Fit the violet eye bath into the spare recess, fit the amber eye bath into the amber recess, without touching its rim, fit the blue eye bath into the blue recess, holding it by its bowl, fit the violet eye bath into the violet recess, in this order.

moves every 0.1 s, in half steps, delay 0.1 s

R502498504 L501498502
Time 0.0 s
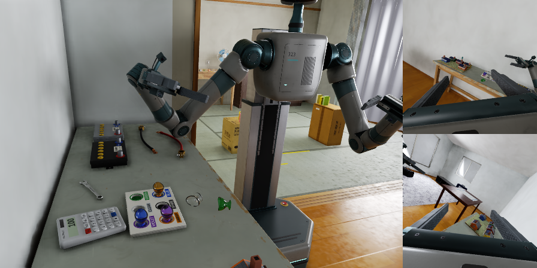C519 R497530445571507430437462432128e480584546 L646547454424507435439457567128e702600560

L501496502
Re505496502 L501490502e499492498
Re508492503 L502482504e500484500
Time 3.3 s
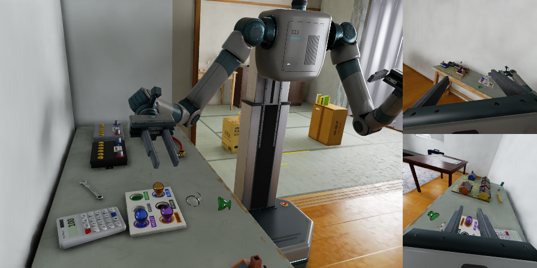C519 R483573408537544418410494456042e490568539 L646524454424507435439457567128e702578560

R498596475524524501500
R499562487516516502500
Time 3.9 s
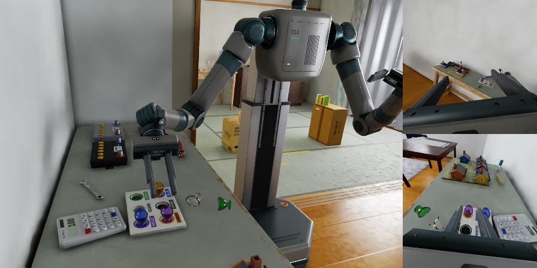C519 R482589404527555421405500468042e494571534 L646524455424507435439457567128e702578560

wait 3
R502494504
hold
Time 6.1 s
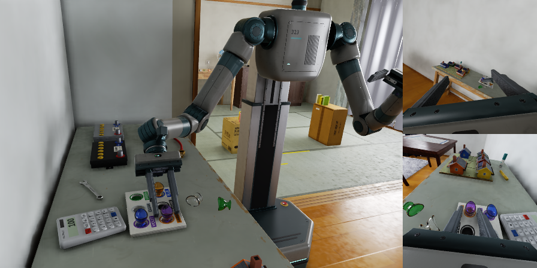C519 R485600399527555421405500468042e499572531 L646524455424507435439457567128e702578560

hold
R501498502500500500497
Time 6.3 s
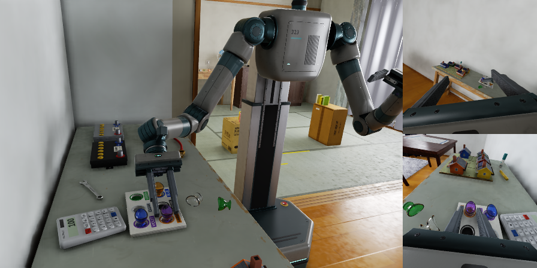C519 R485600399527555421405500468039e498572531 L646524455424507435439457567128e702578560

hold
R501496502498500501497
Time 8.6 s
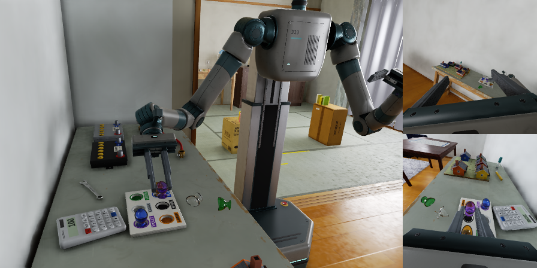C519 R480591414527555421405500468031e495573543 L646524455424507435439457567128e702578560

R503540501
R503536501
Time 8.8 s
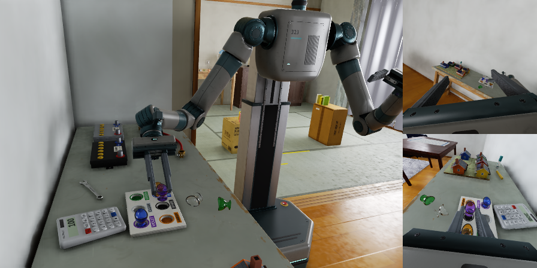C519 R480595414527555421405500468031e496573544 L646524455424507435439457567128e702578560

R503528501
R501520502
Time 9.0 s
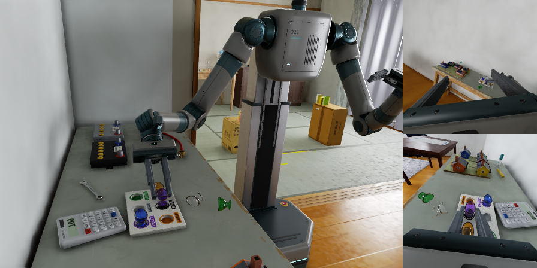C519 R480597414527555421405500468031e496574543 L646524454424507435439457567128e702578560

R501512502
R502508504
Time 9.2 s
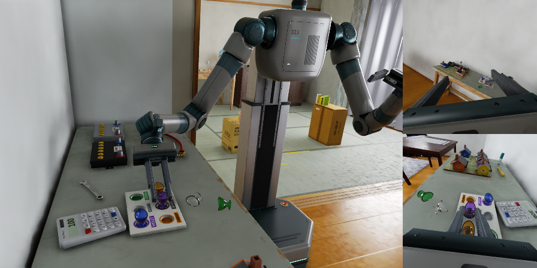C519 R480600413527555421405500468031e497574543 L646524455424507435439457567128e702578560

hold
hold
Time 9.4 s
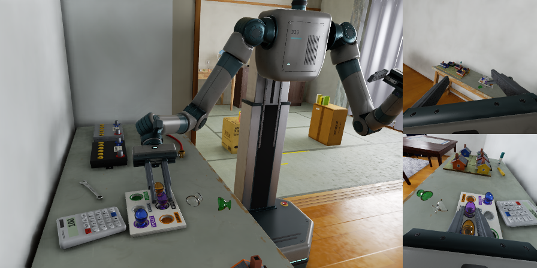C519 R480600414527555421405500468031e497574544 L646524455424507435439457567128e702578560

R501498502
hold
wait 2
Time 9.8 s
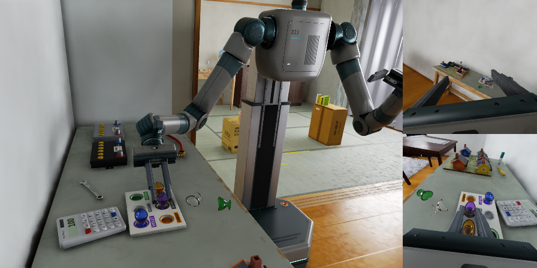C519 R480600414527555421405500468031e498574544 L646524455424507435439457567128e702578560

R501498502500500500511
hold
R501496502
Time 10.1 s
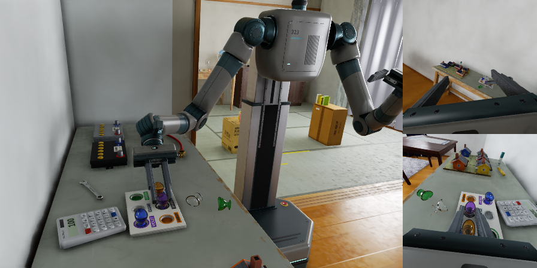C519 R480600414527555421405500468042e498574544 L646524455424507435439457567128e702578560

hold
hold
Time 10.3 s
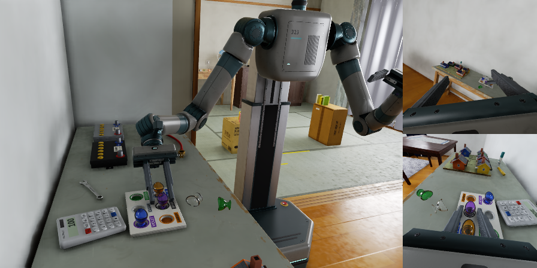C519 R480600414527555421405500468042e497574544 L646524454424507435439457567128e702578559

hold
R501494502
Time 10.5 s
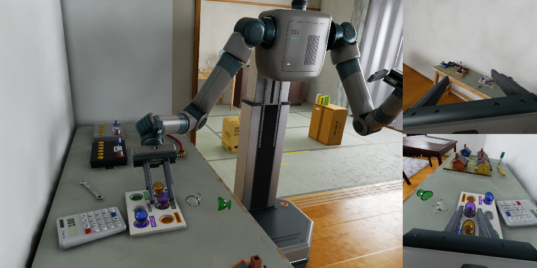C519 R480600414527555421405500468042e497574544 L646524455424507435439457567128e702578559

R499476503503500501500
R499454507508500503500
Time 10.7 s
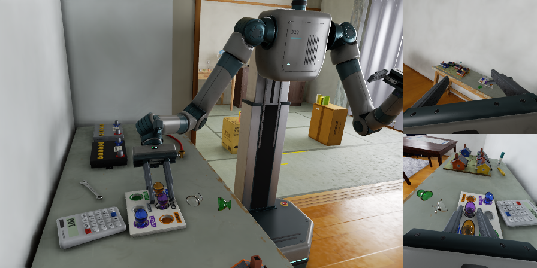C519 R480600414527555421405500468042e497574543 L646524455424507435439457567128e702578560

R494432522513500505500
R487426542518500507500e445464514
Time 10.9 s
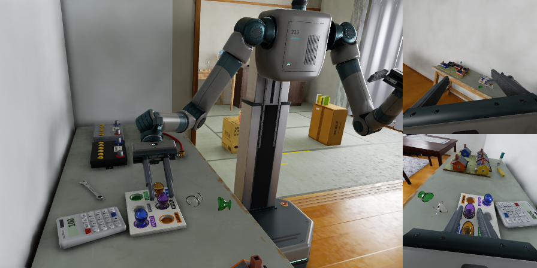C519 R480596414526557422405500468042e496573543 L646524454424507435439457567128e702578560

R476442573523500508500
R471470595523500508500
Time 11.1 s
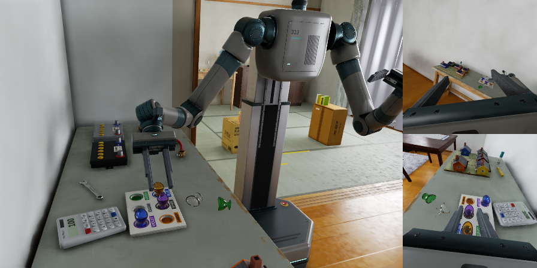C519 R478590417525561425405499468042e493571544 L646524454424507435439457567128e702578560

R471498597519500505500
R477514579514500503500
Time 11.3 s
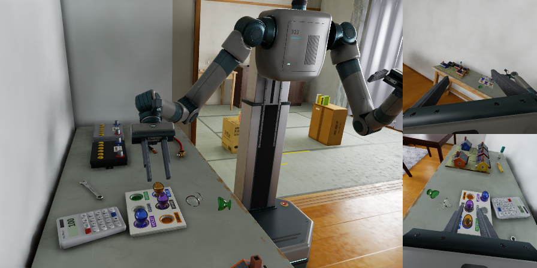C519 R476588425523567429405500469042e488568548 L646524455424507435439457567128e702578560

R487514551
R493510525
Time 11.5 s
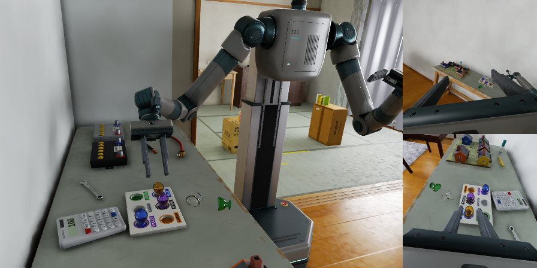C519 R474590432522570432405500469042e486567554 L646524455424507435439457567128e702578560

hold
R500500504
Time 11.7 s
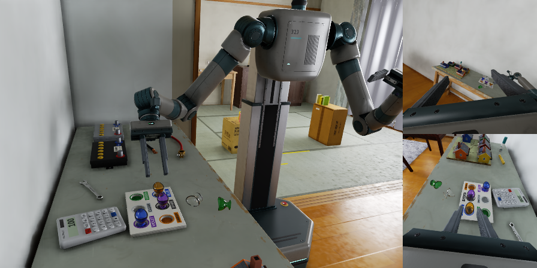C519 R473591433523570432405500469042e486567555 L646524455424507435439457567128e702578560

hold
hold
R504518498501500502500
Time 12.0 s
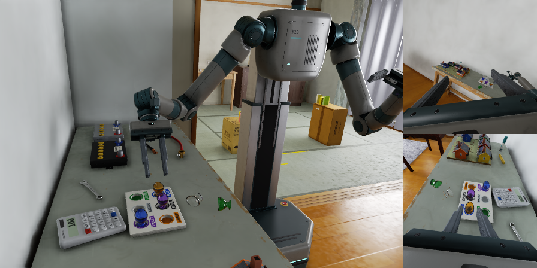C519 R473591433523570432405500469042e486567555 L646524454424507435439457567128e702578560

R506538493
R507552491
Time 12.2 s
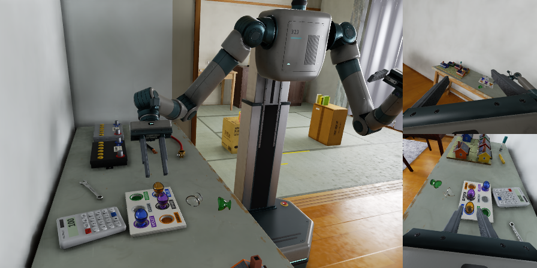C519 R473591433523570433405500469042e486567555 L646524455424507435439457567128e702578560

R505550491
R502536495
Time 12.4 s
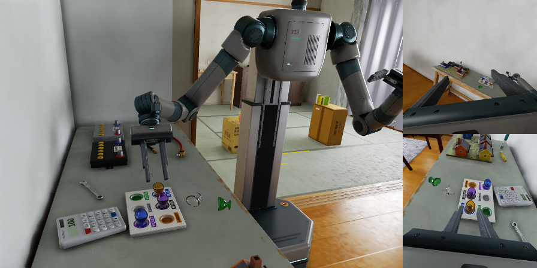C519 R474597432522571433405500468042e488569554 L646524455424507435439457567128e702578560

R502524499
hold
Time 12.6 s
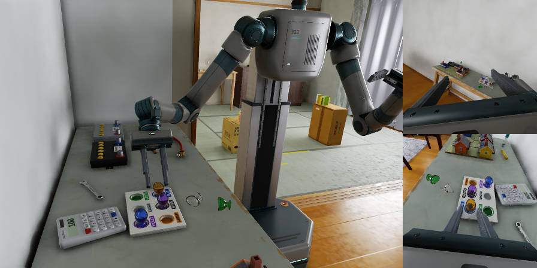C519 R474600431522571433405500468042e489570554 L646524454424507435439457567128e702578560

hold
hold
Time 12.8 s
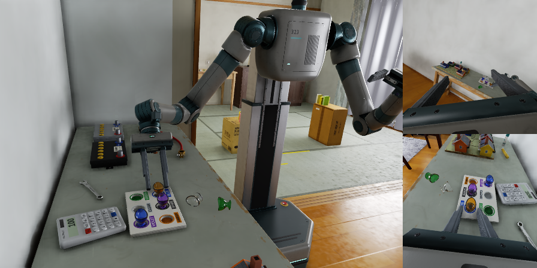C519 R474601431522571433405500468042e490570554 L646524455424507435439457567128e702578560

R501498502
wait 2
R501496502500500500497
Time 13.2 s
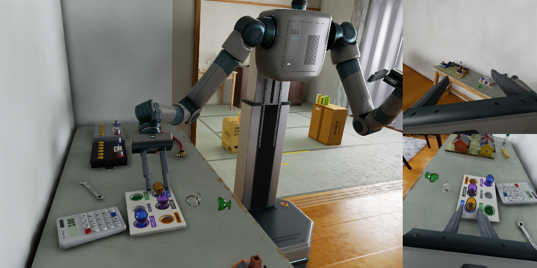C519 R474601431522571433405500469042e490570554 L646524455424507435439457567128e702578560

R501496502500500500496
hold
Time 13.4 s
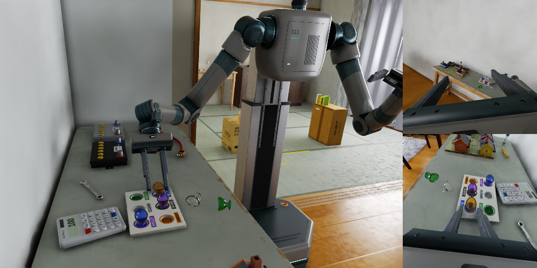C519 R474601431522571433405500469039e490570554 L646524455424507435439457567128e702578560

R501498502500500500497
hold
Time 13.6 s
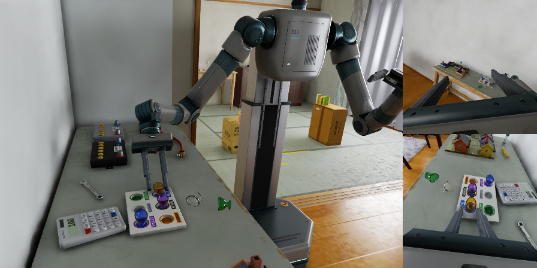C519 R474601431522571433405500469035e490570554 L646524455424507435439457567128e702578560

R501498502500500500497
hold
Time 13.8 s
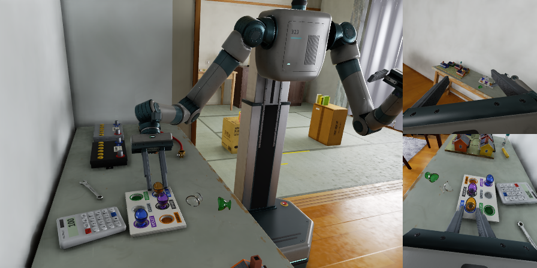C519 R474601431522571433405500469035e490570554 L646524455424507435439457567128e702578560

R501496502500500500497
hold
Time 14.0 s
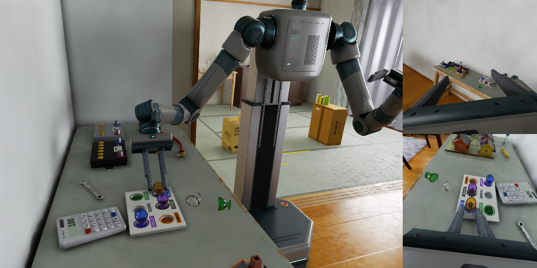C519 R474601431522571433405500469032e490570554 L646524455424507435439457567128e702578560

R501496502498500501497
hold
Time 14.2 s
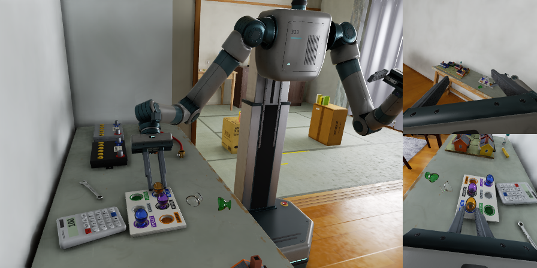C519 R474601431522571433405500469029e490570554 L646524455424507435439457567128e702578560

hold
hold
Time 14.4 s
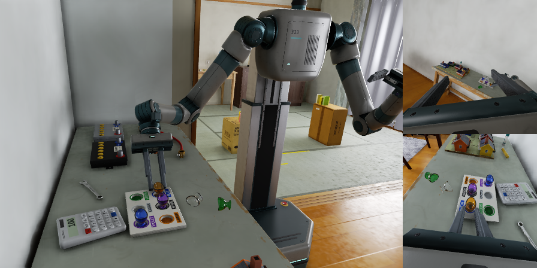C519 R474601431522571433405500468028e490570554 L646524455424507435439457567128e702578560

hold
R501480502
R503460501
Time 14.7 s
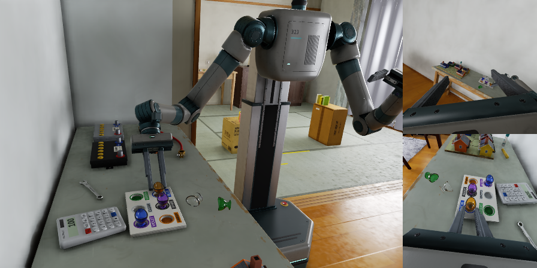C519 R474601431522570433405500469028e490570554 L646524455424507435439457567128e702578560

R506432489
R513418469
